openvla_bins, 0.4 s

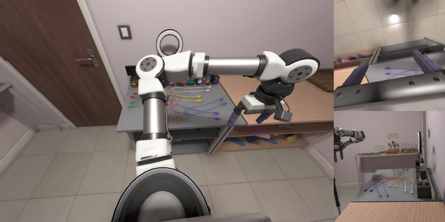R 308 41 438, 0 67 74, -100 7 -6, 110. Base. Camera 1412, 0 -67 -74

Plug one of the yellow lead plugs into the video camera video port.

128 128 128 128 128 128 255 168 91 128
